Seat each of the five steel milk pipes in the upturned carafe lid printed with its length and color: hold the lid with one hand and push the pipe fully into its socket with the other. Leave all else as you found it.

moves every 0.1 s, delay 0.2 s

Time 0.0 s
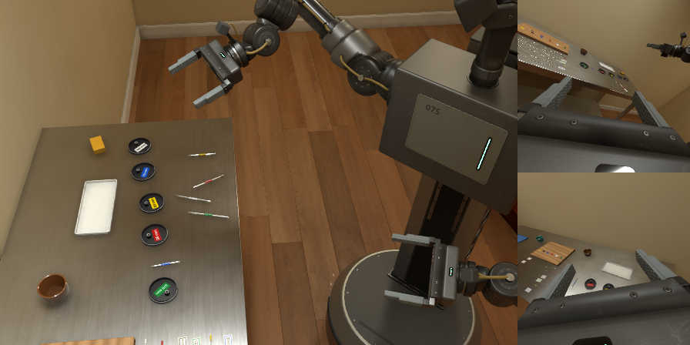C545 R455680497417529453446480582110e510654591 L564722405404507527524468592110e682752373

hold
R500498500 L500498500
R500493500e500493500 L500493500e500493500
R500486500e500486500 L500486500e500486500
R500479500e500480500 L501480500e500480500
R501474500e502476500 L501475500e499476498
R501472500e502474500 L500472500e498474497
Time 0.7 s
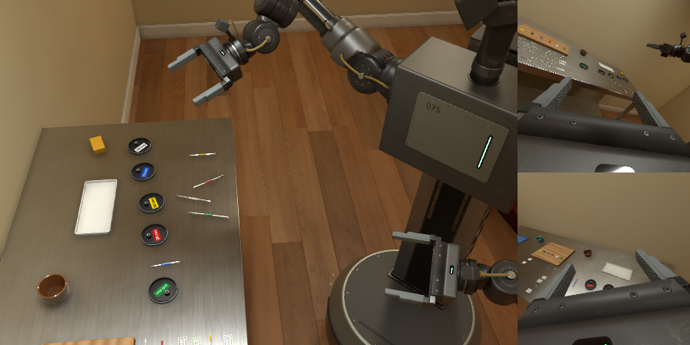C545 R455677497417529453447480582110e510652591 L564720405404507527524468592110e681750373

R500474500e501475500 L500474500e499474498
R500478500e500478500 L500477500e500477500
R500479500e500479500 L500478500e500478500
R500479500e500478500 L500478500e500479501
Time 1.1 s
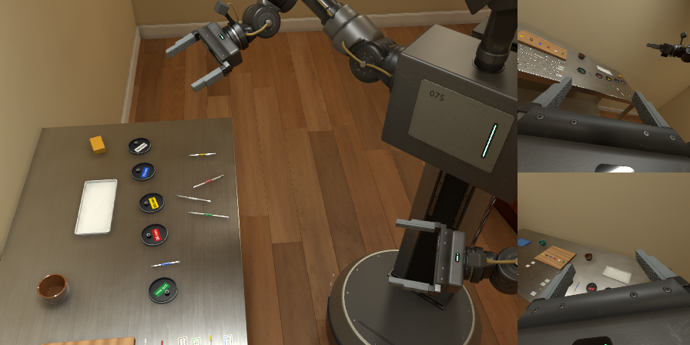C545 R455666497417529453446480582110e510642591 L565709405404507527524468592110e681740372

R500478500e500478500 L500479500e501479501
R500478500e500478500 L500479500e501478501
R500476500e500477500 L500477500e500477500
R500477500e500477500 L500477500e500477500
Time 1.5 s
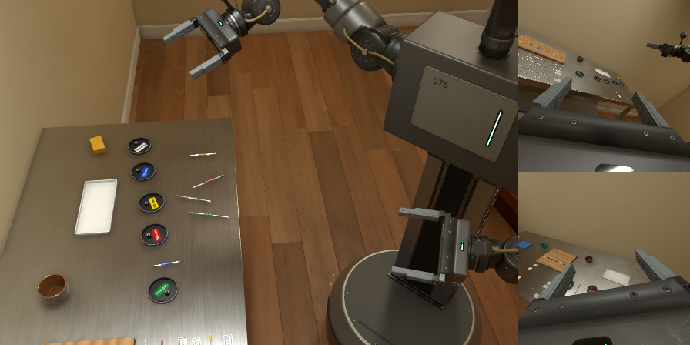C545 R455658497417529453446480582110e510633591 L564701405404507527524468592110e681731373

R500477500e500477500 L500477500e500477500
R501477500e500478500 L500477500e500477500
R501478500e500478500 L501478500e501478501
R500482500e498480500 L501481500e502481503
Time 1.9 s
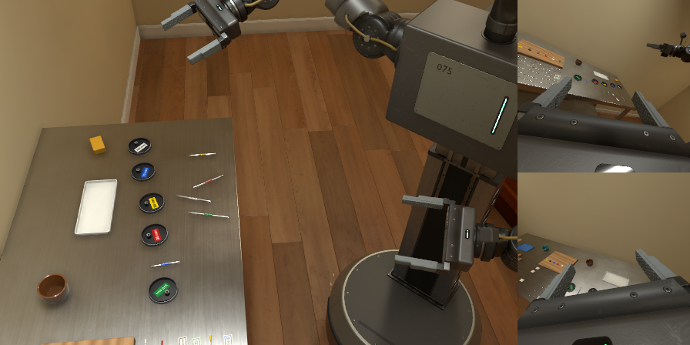C545 R455649497417529453447480582110e510624591 L564692405404507527524468592110e681722372

R500488500e497486500 L500488500e503486504
Re498494500
R500499500
hold
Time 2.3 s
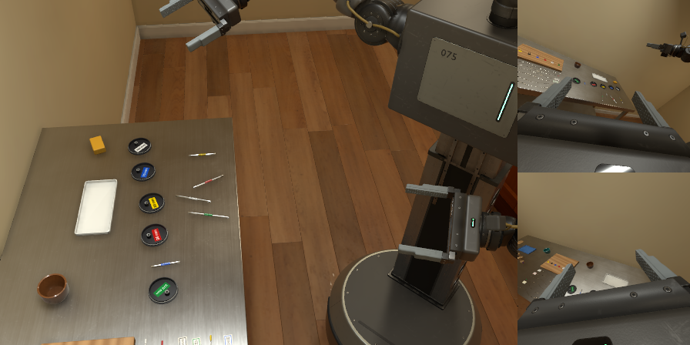C545 R455642497417529453447480582110e510617591 L565685405404507527524468592110e681715373

hold
L501499500
R500499500500500500482 L501499500500500500482
R500504498500499499500 L497500501499499499500
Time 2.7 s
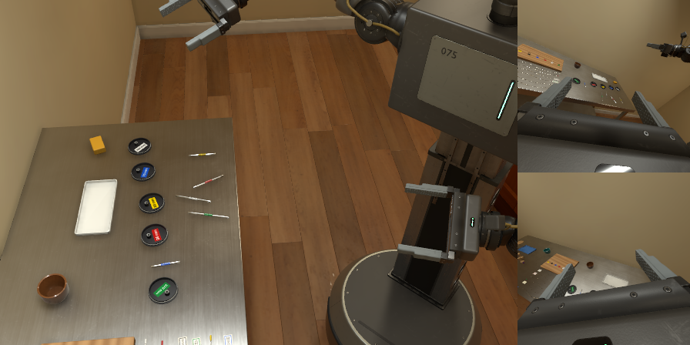C545 R455642497417529453446480582110e510616591 L564685404404507527524468592110e681714373

R498510495500497498500 L491502501498499498500
R494527488500495496500 L479513503495498496500
R489545482501492495500 L466528504493496494500
R485559479501491493500 L458540505491495492500
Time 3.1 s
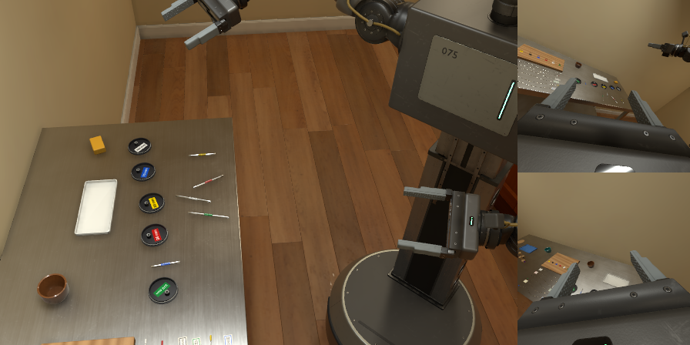C545 R455643496418530452445481581092e508619591 L563685405404508526523469592092e680714373

R484563479501490493500 L457545506491495491500
R485563478501489493500 L458546507491496491500
R487564476502489493500 L459548506491496490500
R487567477503490493500 L458550506491496490500
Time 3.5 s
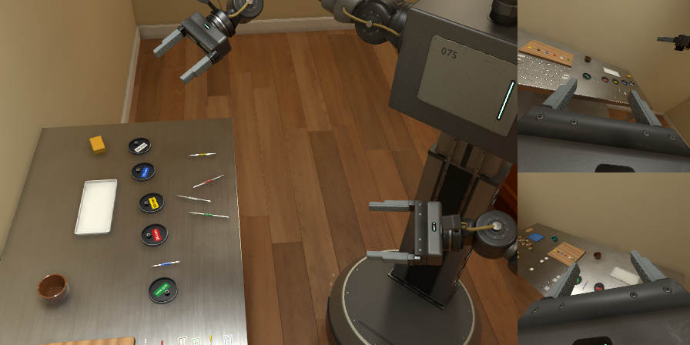C545 R450664489427538443435485574092e498644590 L549698406404520520515477596092e665719377

R486567476503490493500 L459551505491495490500
R486568477503489493500 L460552506492496489500
R486568478503489493500 L460553506492496489500
R486566479503490494500 L463549505493497490500
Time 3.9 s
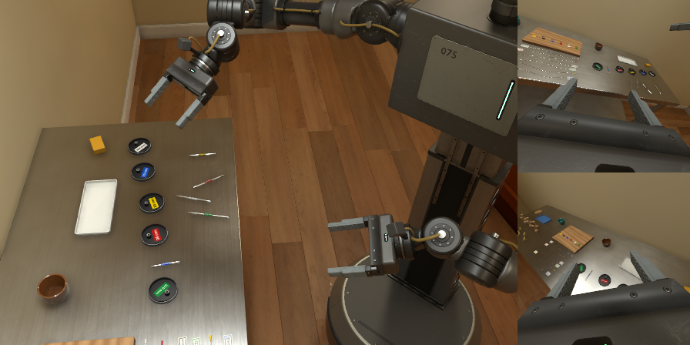C545 R444689480440546435423490563092e495679582 L532717409407534512508488599092e651725386

R486567478504490494500e503537472 L469545505494497491500
R486567478504490494500 L478535502495498493500
R486566478504490494500 L487524501497498495500
R487563481505490495500 L494514499498499497500
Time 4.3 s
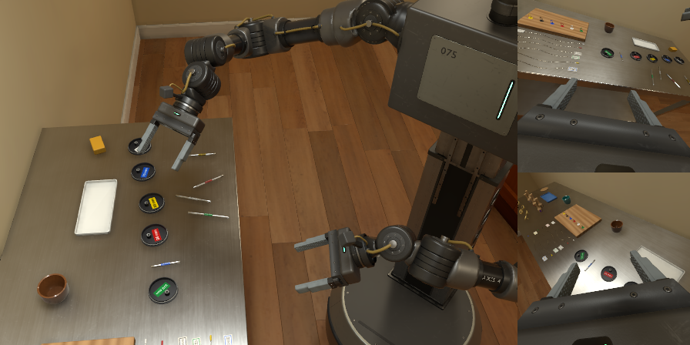C545 R439716471455554429414495551092e497696573 L517737412412547504503497600092e638727394

R489554484504492496500
R492541489504494497500 L500501499
R495528494503496498500
R497514498
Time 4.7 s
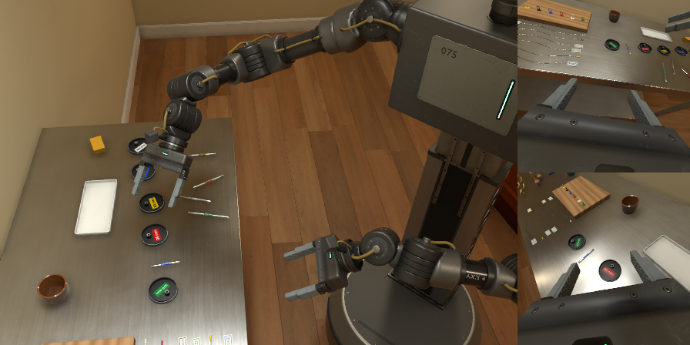C545 R434741463469561427408499539092e496704560 L514744412414552501501500600092e634726396

R499506500
R500501500
R500500500500500499500
hold
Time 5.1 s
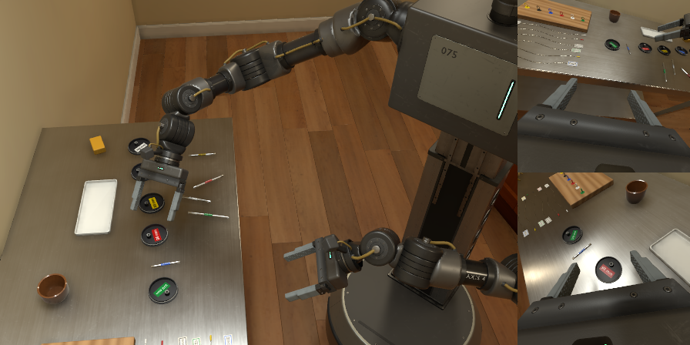C545 R432749461473564428406500535092e495705555 L514744412414552501501500600092e634726396

hold
R500505499
R500511498
R499521496
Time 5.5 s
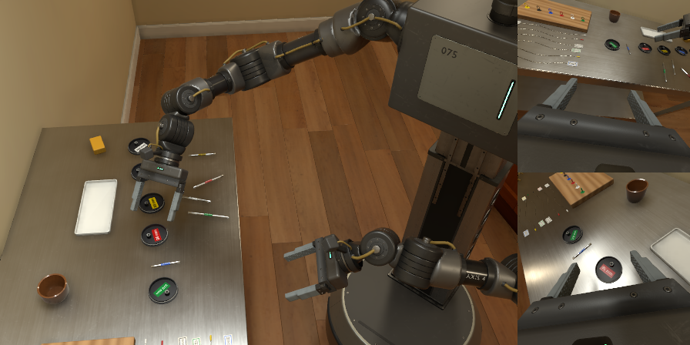C545 R432749461473564428406500535092e495705554 L514744412414552501501500600092e634726396

R498528494 L500500500
R498530493e506514485
R499525493
R499518496
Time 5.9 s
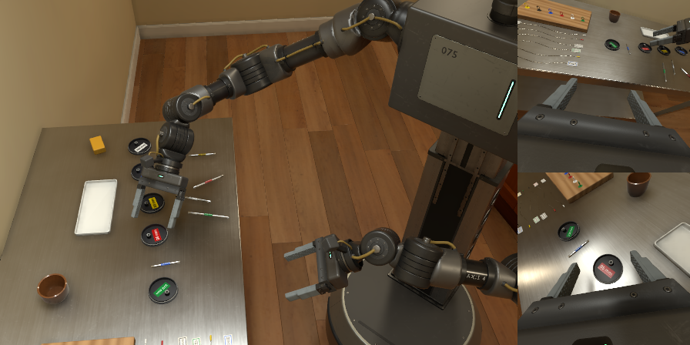C545 R432756460473564428406500535092e496708552 L514744412414552501501500600092e634726396

R499511497
hold
hold
hold
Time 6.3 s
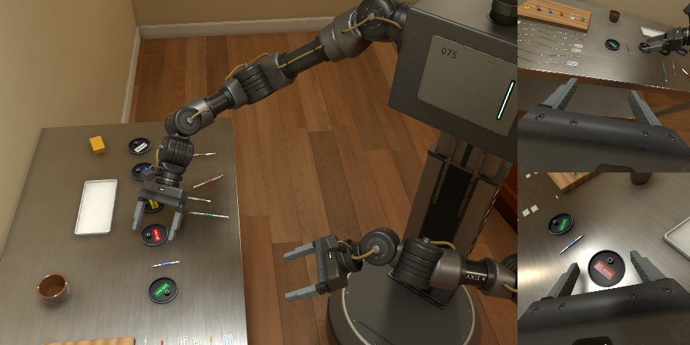C545 R431764458473564428406500535092e497711547 L514744412414552501501500600092e634726396

R500500501500500500468
hold
hold
hold
hold
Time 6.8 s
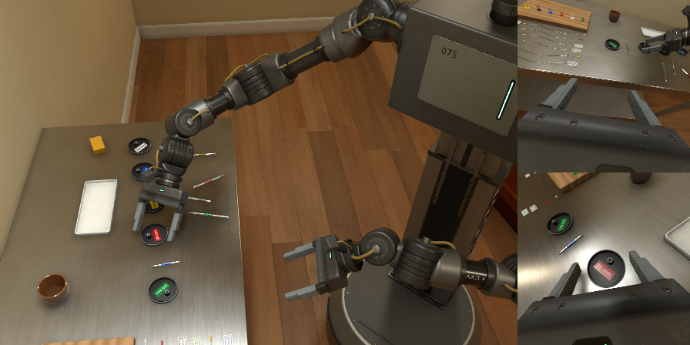C545 R431765458473564428406500535081e497711547 L514744412414552501501500600092e634726396

hold
R501499499500500500491
R504493497
R509486492500499500500
R520481481500498500500
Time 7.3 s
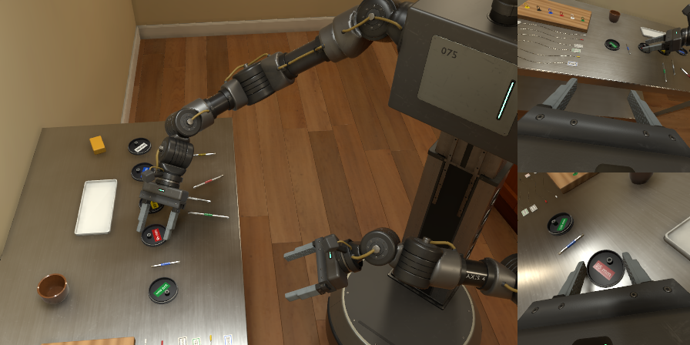C545 R431765457473564428406500535066e497711547 L514744412414552501501500600092e634726396

R532480469500496500500
R543484459500495500500
R547488455500495500500e508513483
R548494454500496500500e510516478
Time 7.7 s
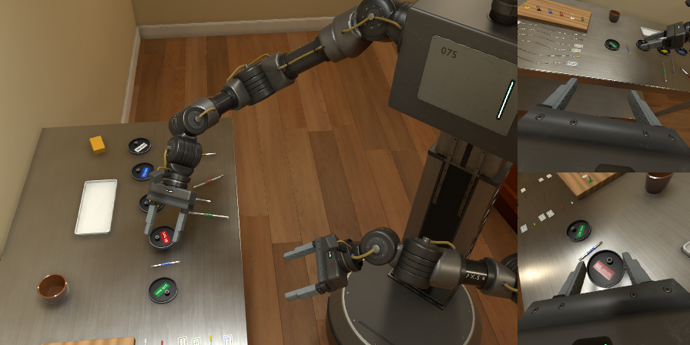C545 R440758449476564427405500532066e497712547 L514744412414552501501500600092e634726396

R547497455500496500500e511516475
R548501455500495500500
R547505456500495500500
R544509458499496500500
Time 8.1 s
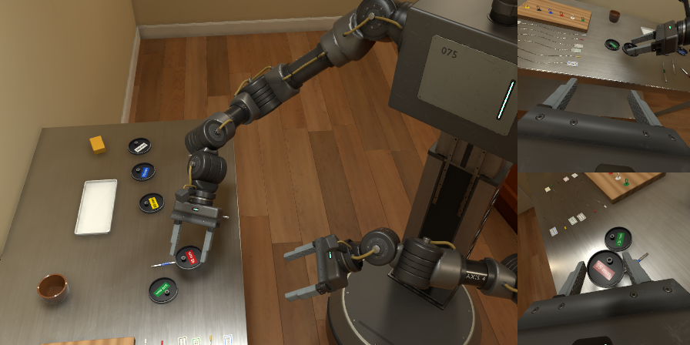C545 R459756431480564426404500526066e501717539 L514744412414552501501500600092e634726396

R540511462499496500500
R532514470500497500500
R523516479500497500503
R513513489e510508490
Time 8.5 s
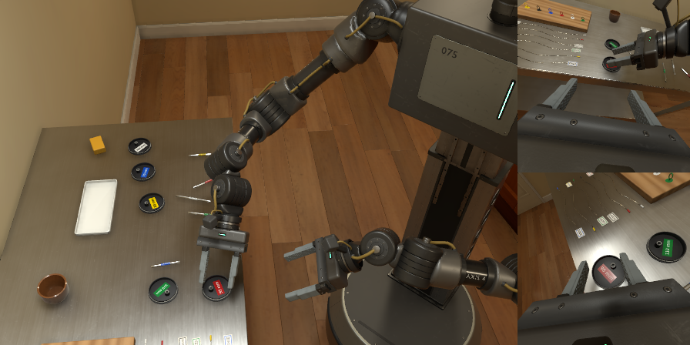C545 R476759415484564424402500520057e505723528 L514744412414552501501500600092e634726396

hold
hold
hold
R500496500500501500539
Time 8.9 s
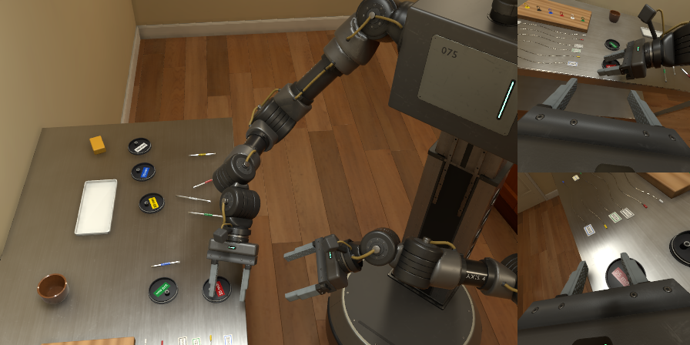C545 R480763411486564424402500519060e509726523 L514744412414552501501500600092e634726396

R499492501500502500500
R495486505500505500500
R490484510500507500500
R487493514500508500500
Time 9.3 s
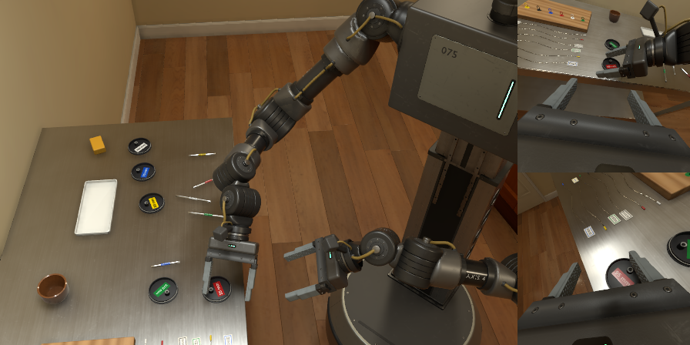C545 R480761411484563424402500520095e509725524 L514744412414552501501500600092e634726396

R485505515500508500500
R489515511500507500500
R493516506500505500500
R498513502500503500500
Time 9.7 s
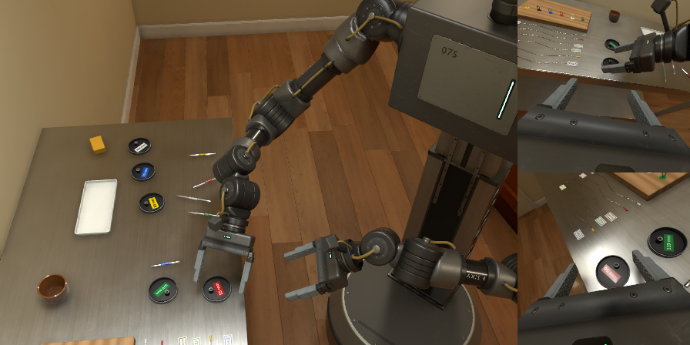C545 R475760416476564427405500531099e508725527 L514744412414552501501500600092e635726396

R499508501500502500500
hold
R500501500500501501500
hold
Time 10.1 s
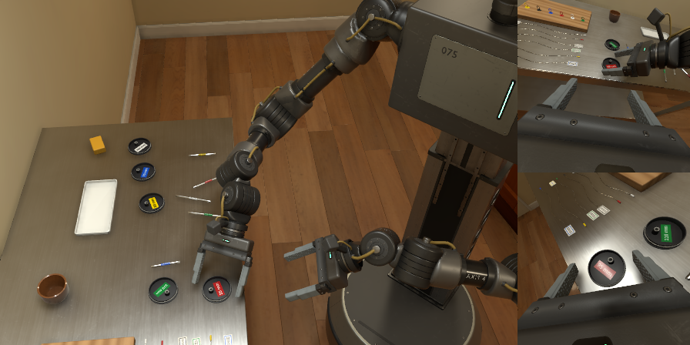C545 R473765417474564428406501535099e510727529 L514744412414552501501500600092e635726396

hold
hold
hold
R500499500500500500461
hold
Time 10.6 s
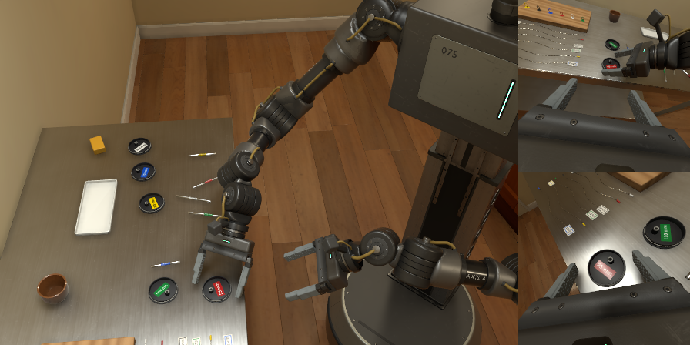C545 R473765417473564428406500535099e511728529 L514744412414552501501500600092e634726396

hold
R500500500
hold
hold
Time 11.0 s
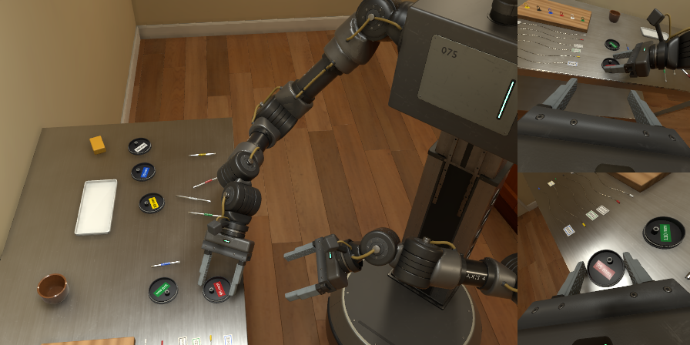C545 R473765417473564428406500535066e511727529 L514744412414552501501500600092e634726396

hold
R501496499500498500500
R504492497500496500490
R510489491500493500500
R516492485500491500500
R517499483500491499500e501499485
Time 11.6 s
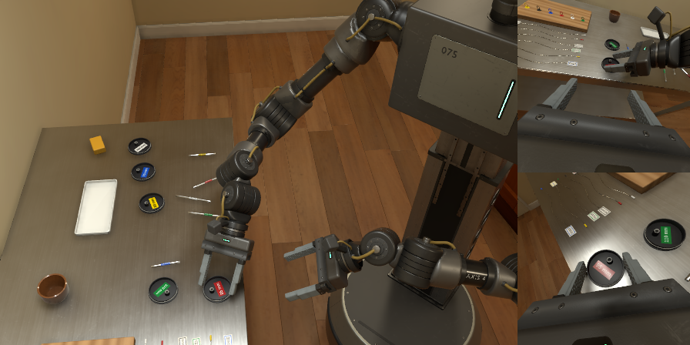C545 R474763417474563427406500533066e510727529 L514744412414552501501500600092e634726396

R513507487500492499500
R508510493500494500500
R504508497500496500500
R501504499
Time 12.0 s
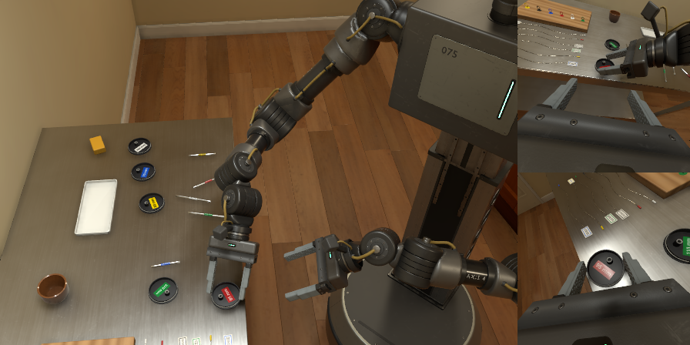C545 R480763411483564425402500522066e509726524 L514744412414552501501500600092e634726396

hold
hold
hold
R500501500500500500516
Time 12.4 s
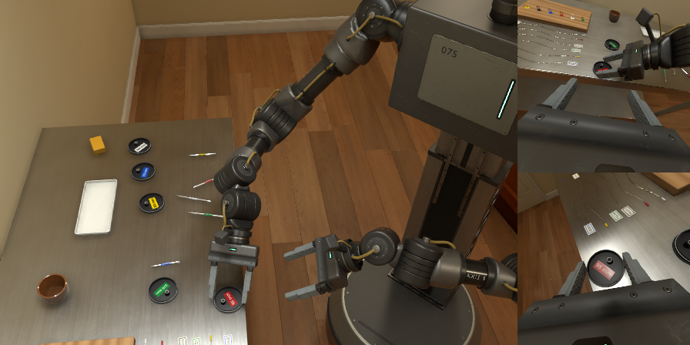C545 R480765410486564424402500519066e509726523 L514744412414552501501500600092e634726396

hold
hold
R500500500
R500498501
R500492507500502500500
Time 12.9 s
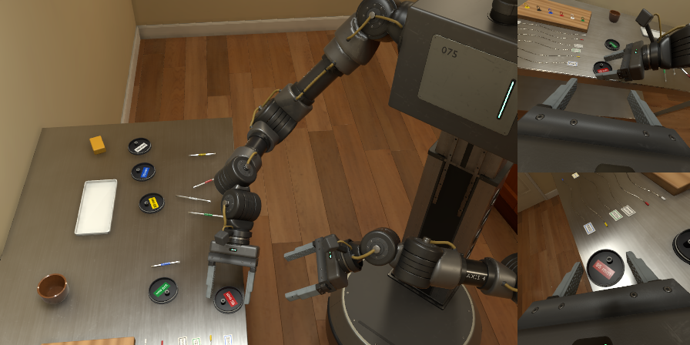C545 R480765410486564424402500519082e510726523 L514744412414552501501500600092e635726396

R499487516501505500500 L499500500
R496482534501509500500 L493500500
R494481552501513500500 L485501501
R493483566501516499500e502500557 L471504502
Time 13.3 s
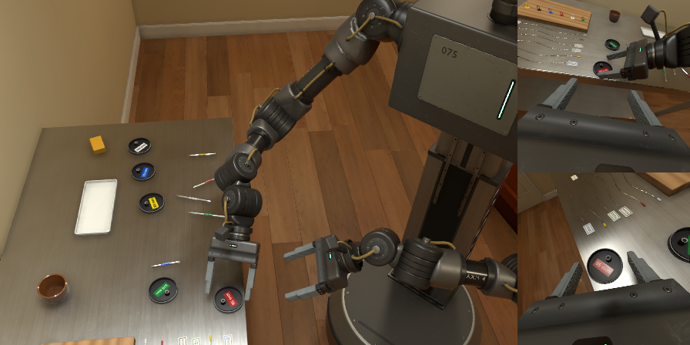C545 R480762413484564425402500521082e509726526 L513744411414552501501500600092e634726396

R492487573502517499500e505497561 L459508502
R492491573502517499500 L451511501
R491492574502518499500 L450514499
R492494574502518499500 L456516500
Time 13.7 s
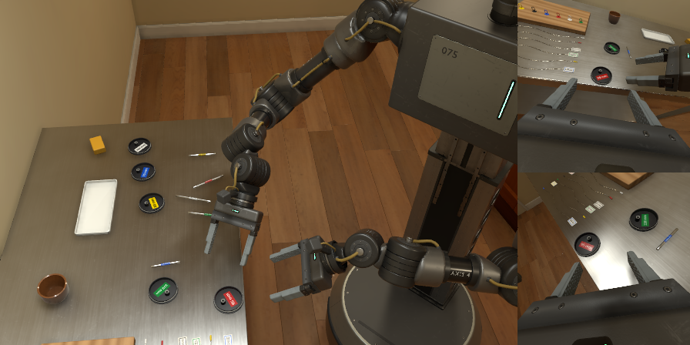C545 R478756436470565431408500540082e510726546 L503746412414552502502500600092e626723399

R492495575502517499500 L465516500
R493497575502517499500 L478513500
R492498576502518499500e515469559 L488510500
R492500575501518499500e520469556 L497506500
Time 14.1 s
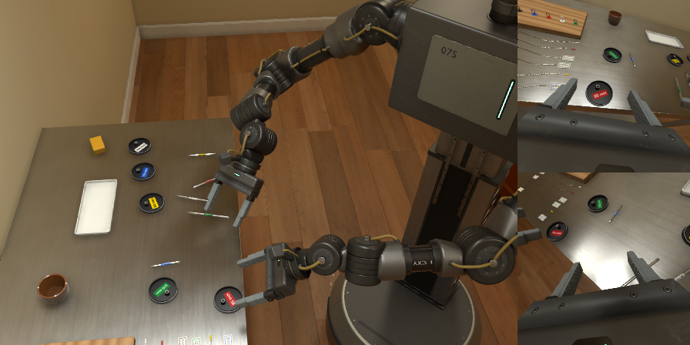C545 R475753465455568441420500561082e512718571 L486752412415552502502500600092e609715407

R492502574501518499500e524470552
R493505566501516499500e526476543
R493506555502513499500e527486532 L500500499
R494508539501510499500e523495520
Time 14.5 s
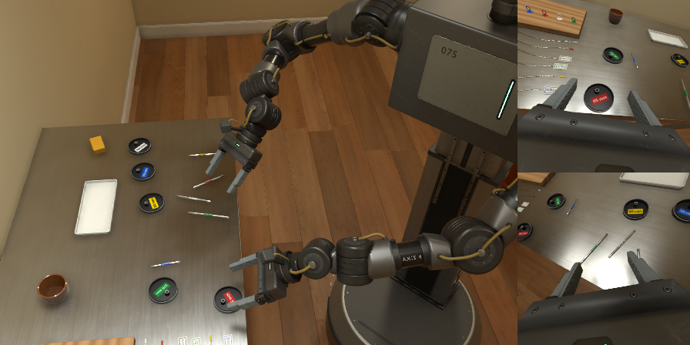C545 R472753495444569454437501578082e519706593 L483754412414552501502500600092e606713410

R496509524501507500500
R498507511
R499503504
hold
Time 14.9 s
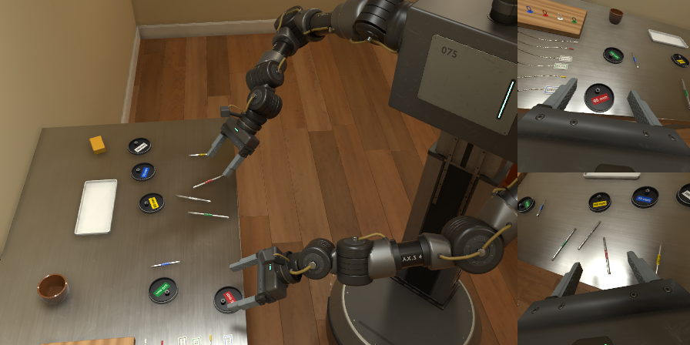C545 R470755511440570463448500585082e528702602 L482754412414552501501500600092e605713410

hold
R499503499500500500460 L499503500
R498508498500500500460 L497507500
R497515497500501500460 L494514500
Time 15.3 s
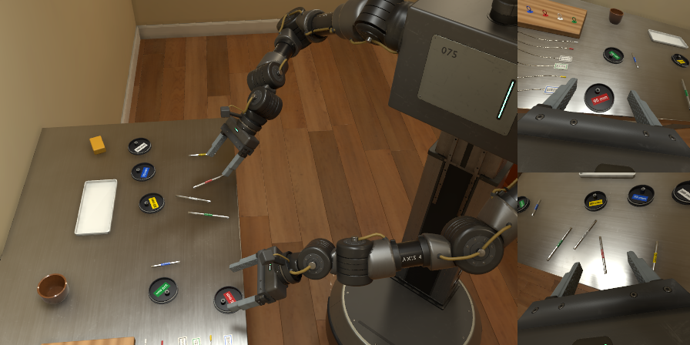C545 R470756512439570464449500586082e529703603 L482755412414552501501500600092e605713410

R496519497500501500464 L493518500
R495519497 L493518500
R496516497500501500500 L494515499
R497511498 L496511500
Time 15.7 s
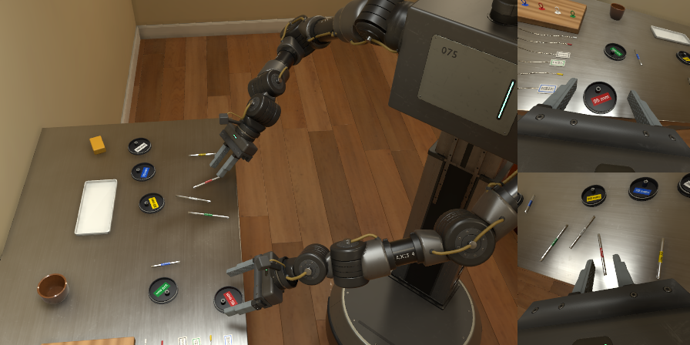C545 R468762511439571465450500586027e532708600 L480760412414552501501500600092e602711413

R499507498 L498507500
L500503500
hold
hold
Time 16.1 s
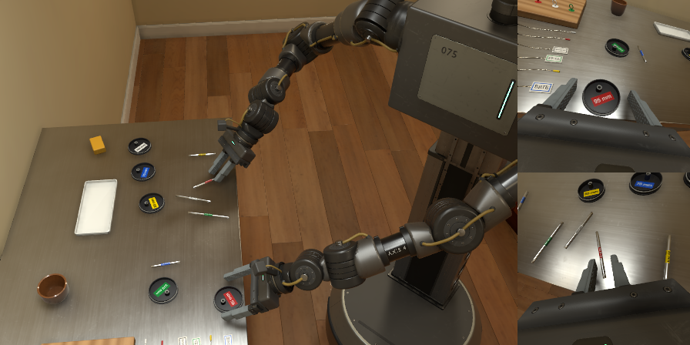C545 R467766510438570465451500587026e534713598 L479764412414552501502500600092e598708418

hold
hold
R500501500500500499474 L500500499500500500468
hold
hold
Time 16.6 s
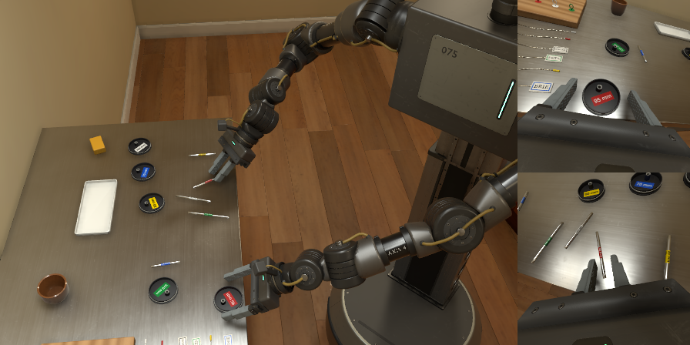C545 R467766510438570465451500587026e534713598 L479764412414552501501500600092e597707418

hold
hold
hold
L500500500500500500493
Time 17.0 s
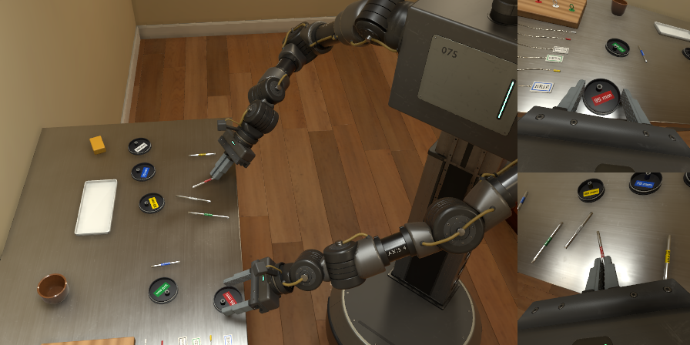C545 R467766510438571465451500587005e533712598 L479764412414552501501500600065e597707418

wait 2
R501495497 L500501500
R501489493499500499500 L500501500500500500504
R501480481493504496500
R502476469485509491500
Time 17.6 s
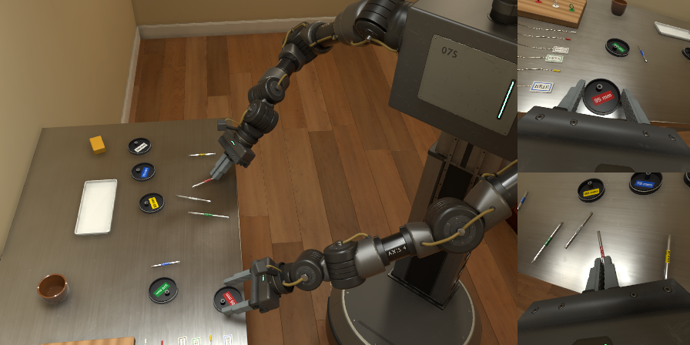C545 R467766510439571465451500587005e533712598 L479764412414552501501500600065e597707418

R504475459478514485500
R505478455474517480500
R505481452472519476500
R505483451473520474500
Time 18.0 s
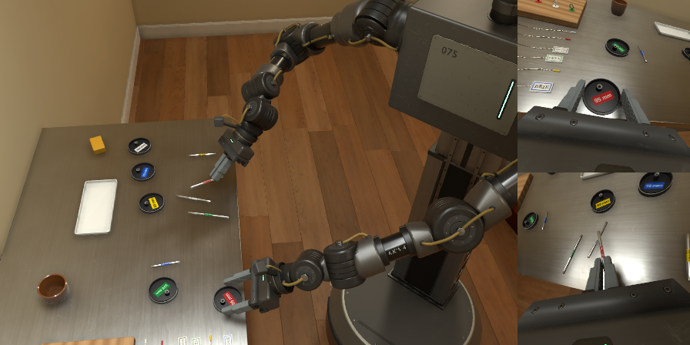C545 R468757499442570459461520590005e525711593 L479764412414552501501500600065e597707418

R505485451475520472500
R506486451476520471500
R506487450477520470500
R506488450479520469500
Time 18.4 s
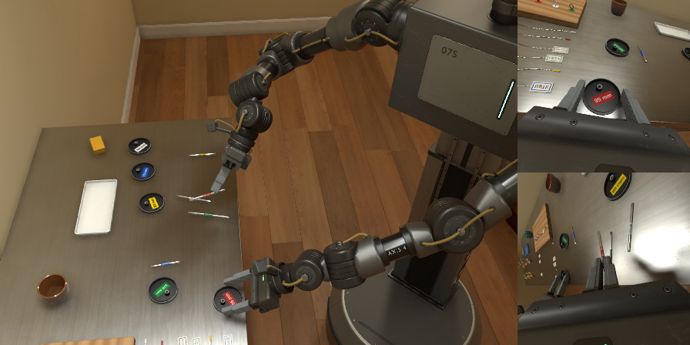C545 R470750481453571447498559581005e514713580 L479764412414552501501500600065e597707418

R506488449481520467500
R506489450484520466500e487510448
R507490450486519466500e487505448
R507492450488519465500e485497453
